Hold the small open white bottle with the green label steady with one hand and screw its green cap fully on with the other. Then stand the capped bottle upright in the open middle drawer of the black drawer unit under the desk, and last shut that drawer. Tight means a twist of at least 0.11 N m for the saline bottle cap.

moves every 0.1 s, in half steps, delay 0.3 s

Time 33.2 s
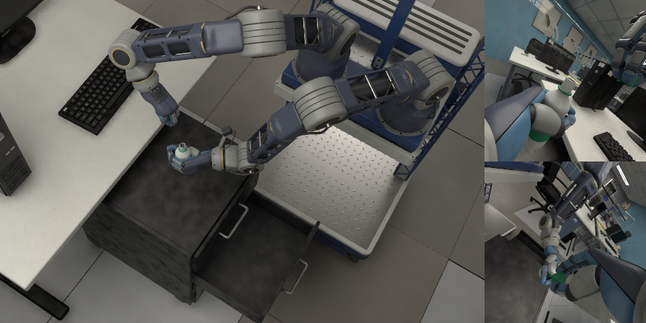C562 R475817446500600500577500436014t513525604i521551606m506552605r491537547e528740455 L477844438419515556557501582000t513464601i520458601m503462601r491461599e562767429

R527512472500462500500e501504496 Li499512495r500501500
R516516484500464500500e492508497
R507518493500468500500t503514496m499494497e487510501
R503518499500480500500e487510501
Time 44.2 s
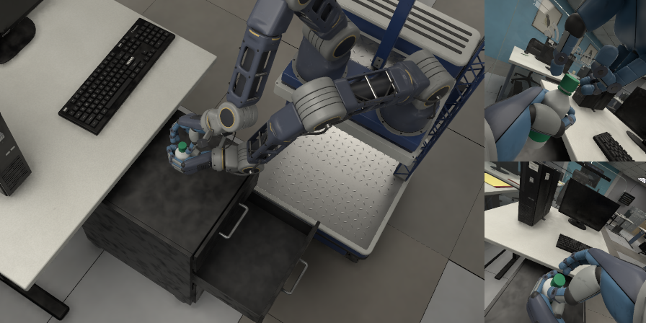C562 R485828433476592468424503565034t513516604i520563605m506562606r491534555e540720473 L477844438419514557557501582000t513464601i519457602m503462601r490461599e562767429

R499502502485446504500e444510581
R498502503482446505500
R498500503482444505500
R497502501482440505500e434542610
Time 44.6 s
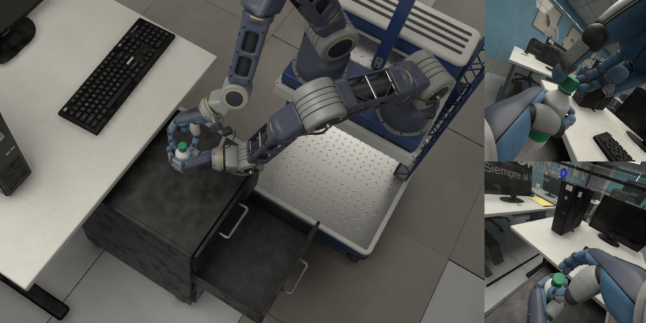C562 R485829434489587451404504528034t513516604i520563605m506562606r491534555e537718484 L477844438419514557557501582000t513464601i519457602m503462601r490461599e562767429

R496502499484444506500
R494498501484456506500
R497496501488468504500
R497496501493484503500
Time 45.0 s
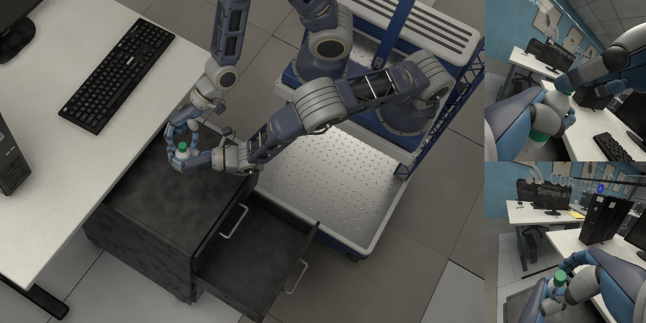C562 R485830434510580441401502485034t513516604i520563605m506562606r491534555e524723504 L477845438419514557557501582000t513464601i519457602m503462601r490461599e562767429

R500498500
hold
hold
R501498503
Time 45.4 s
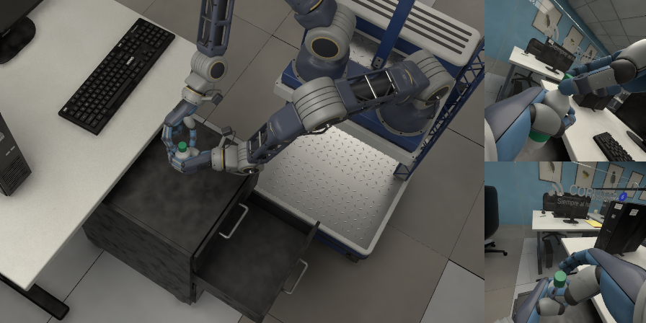C562 R485829434520576439406498467034t513516604i520563605m506562606r491534555e516732520 L477844438419514557557501582000t513464601i519457602m503462601r490461599e562767429

R501496503
R501496503
hold
hold
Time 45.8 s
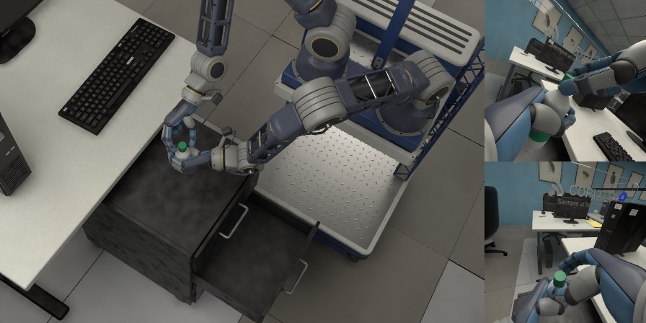C562 R485829434520576439406498467034t513516604i520563605m506562606r491534555e515732520 L477844439419514557557501582000t513464601i519457602m503462601r490461599e562767429

hold
Rt500505500i500495500m500494500
hold
Ri500495500m500494500
Rt500504500i500495500m500494500
Rt500504500i500495500m500494500
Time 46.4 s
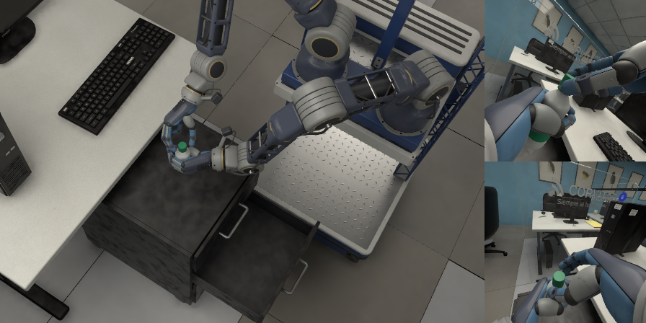C562 R485829434520576439406498467032t513517604i520562605m506561606r491534555e515732521 L477844438419514557557501582000t513464601i519457602m503462601r490461599e562767429

Rt500504500i500495500m500494499
Rt500504500i500495500m500500499
Rt500505499i499497499m499496498
Rt502519494i498491497m499489496r500500498
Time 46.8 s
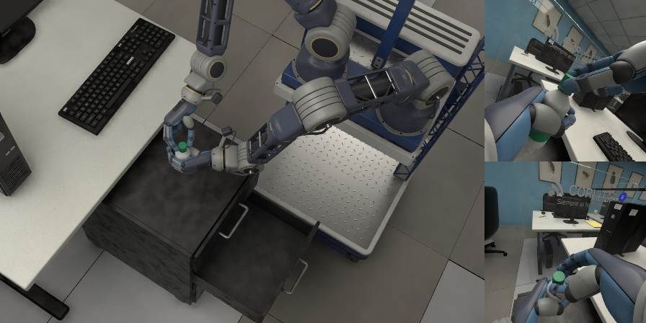C562 R485829434520576439406498467020t513522604i520555605m506554606r491534555e515732521 L477844438419514557557501582000t513464601i519457602m503462601r490461599e562767429

Rt503530487i497486494m499483492
Rt502524490i498488495m499487494r500500498
Rt503523491m499487494r500500498
Rr500500498
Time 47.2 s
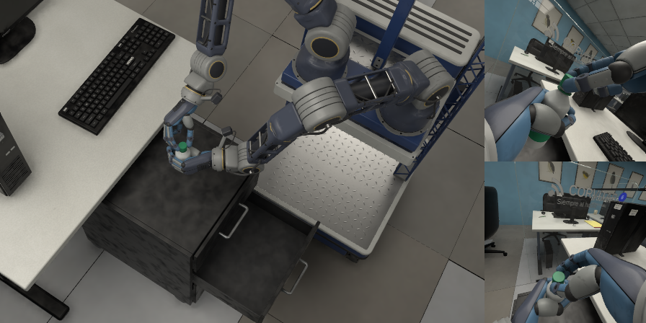C562 R485829434520576439406498467016t513524604i520553605m505552605r491534555e515732521 L477844438419514557557501582000t513464601i519457602m503462601r490461599e562767429

Rt504524490i498487495r500500498
hold
R503498499500508500500t504525489i498486495m500486493r500500498
R506498499500522500500t504526489m500485493r500500498
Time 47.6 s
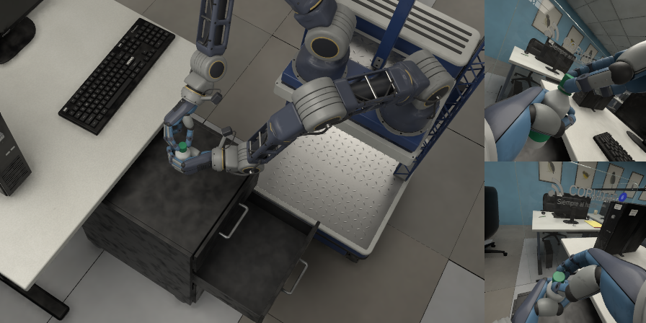C562 R485829434520576439406498467014t512525604i520553605m504552605r491534552e515732521 L477844438419514557557501582000t513464601i519457602m503462601r490461599e562767429

R506498499500532500500t505528487i498485494m500484492r500501498
R506498499500534500500t506530485i497483493m499482491r500501498
R506498499500536500500t507531485r500501498
R504498498500536500500m496482490 Lr501503499
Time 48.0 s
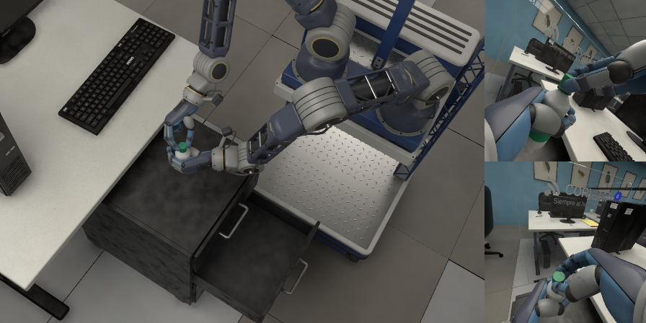C562 R485829434516576437403498474014t511526604i520553605m505552606r492534550e517730517 L477844438419514557557501582000t513464601i519457602m503462601r490461599e562767429

R504498498500536500500r500501499
R504496498502536501500
R504496498502536501500
R503498499500536500500t511531484m494480489
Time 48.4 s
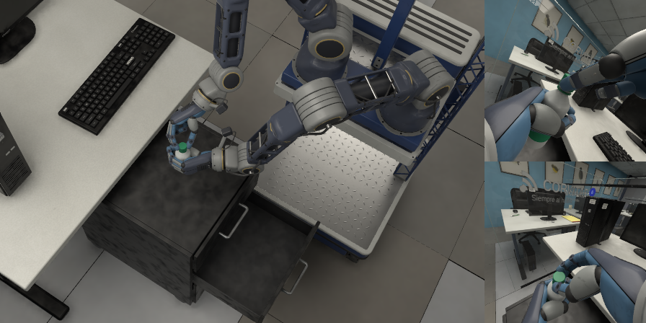C562 R485829434500576435400499499014t510526604i520552605m508552606r491535547e521725505 L477844438419514557558501582000t514464601i519457602m503462601r490461599e562767429

R503498499500530500500
hold
R500498500t514530486m495478488
hold
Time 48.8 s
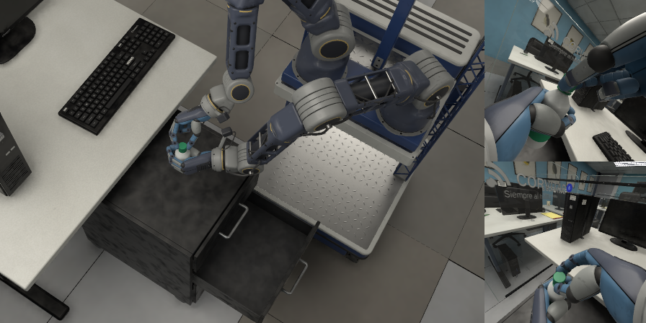C562 R485829434484577438403500525013t507527603i520552605m509553606r491536547e525723494 L477844438419514557558501581000t514464601i519457602m503462601r491461599e562767429

R500498500499502502500
hold
Rt514530485
R501498498499508502500
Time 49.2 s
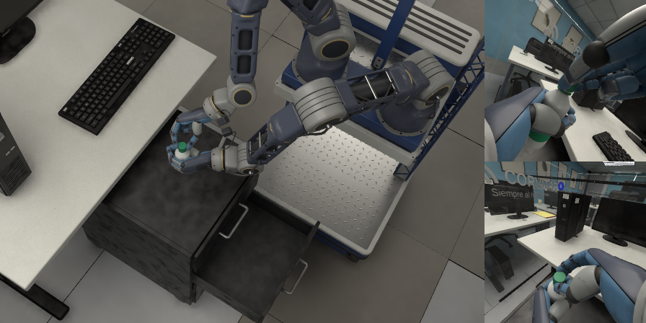C562 R485829434480577439405500531013t508527603i520552605m507553606r491536547e526723492 L477844438419514557558501581000t514464601i519457602m503462601r491461599e562767429

R501498498499518502500
R502498497500526500500t515531485e499506473
R502498497500530500500
R502498497502524501500
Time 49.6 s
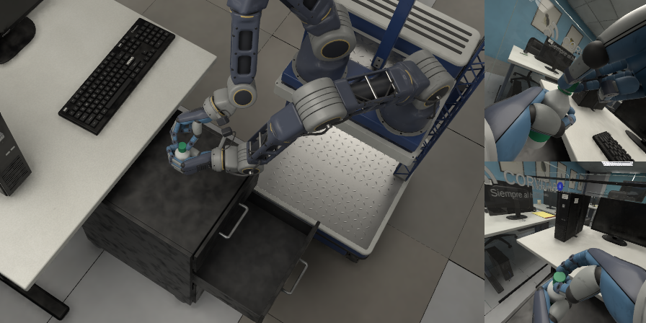C562 R485829433479577439406500533013t509527603i520552605m507553606r491536547e526723491 L477844438419514557558501581000t514464601i519456602m503462601r491461599e562767429

Ri497482492
hold
Rt516530484
hold
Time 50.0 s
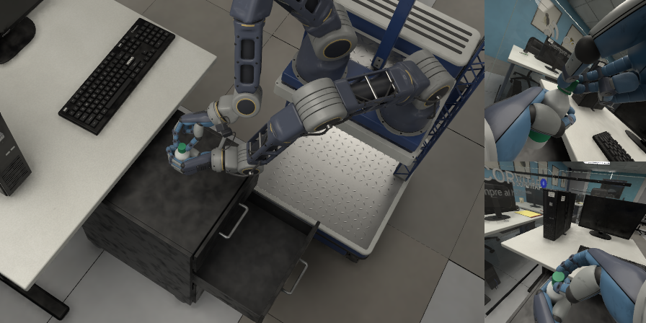C562 R485829433469577445413499549012t509527603i520552605m507552606r491536547e526724486 L477844438419514558558500581000t514464601i519456602m503462601r491461599e562767429

R499498497t509516495i497491497m498489495
Rt499500500i499500500m500499500
Rt500497500i500502500m500502500
Rt501496500i500504499m501504499
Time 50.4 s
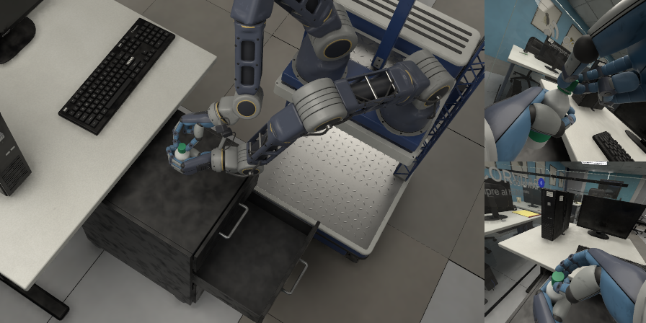C562 R485829433468577445413499550012t510527603i522552605m507552606r491536547e526724486 L477844438420514558558500581000t514464601i519456602m503462601r491461599e562767429

Rt503490501i500510500m500511499r500499502
Rt505489502i499509500m499511499r500499504
Rt504493501i499505500m499507499r500499504
Rt502498501i499501500m499501500r500499505
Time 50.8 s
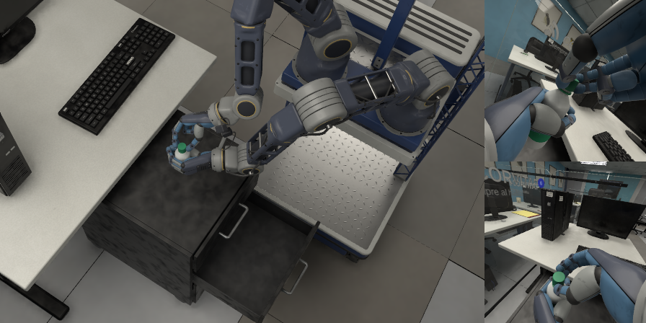C562 R485829433468577445413499550018t507524603i522555605m507555606r491536547e526724486 L477844438419514557558500581000t514464601i519456602m503462601r491461599e562767429

Rt501501500i499500500r500499504
Rm499498500r500499503
Rr500500502
hold
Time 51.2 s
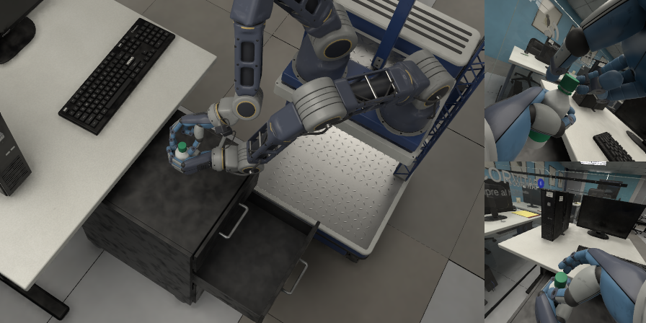C562 R485829433467577445414499550036t512515604i521563605m506564605r492535552e526724485 L477844438419514557557501582000t514464601i519456602m503462601r491461599e562767429

hold
R499496502513502492500
R499496502526502484500
R499494497539500476500
R499494497548500470500e514494483
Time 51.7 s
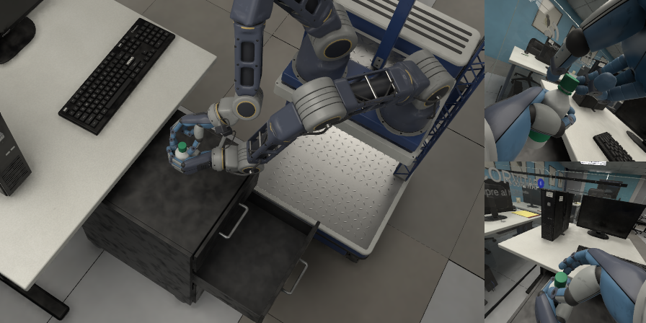C562 R485829433467577445414499550034t512516604i520563605m505563605r492534555e526724485 L477844438419514557557501582000t514464601i519456602m503462601r491461599e562767429

R501494496550500469500
R499496497549500468500
R502498497538500473500
R503500499526498484500
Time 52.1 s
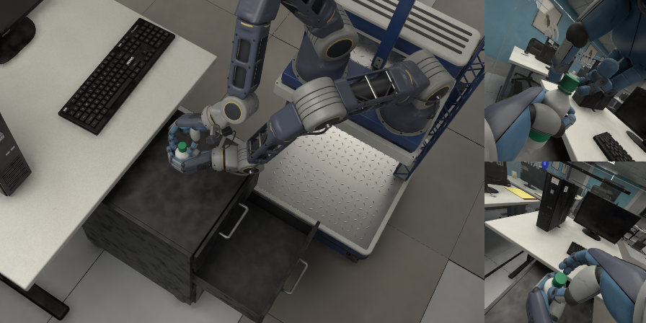C562 R485829433481593469414500551034t512516604i520563605m505563605r492534555e531721483 L477844438419514557557501582000t514464601i519456602m503462601r491461599e562767429

R503498502513498492500
R503498502
hold
hold
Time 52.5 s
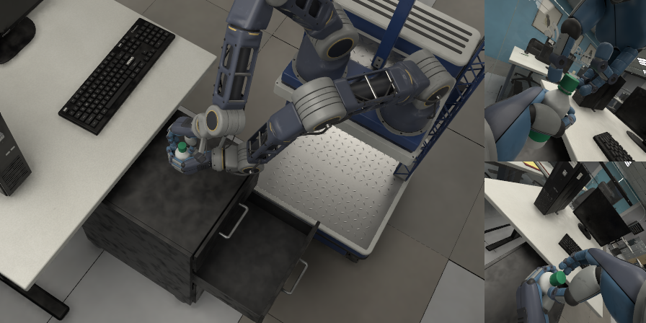C562 R485829433499600497414501551034t512516604i520563605m505563605r492534555e528725478 L477844438419514557557501582000t514464601i519456602m503462601r491461599e562767429

hold
hold
hold
R501498503
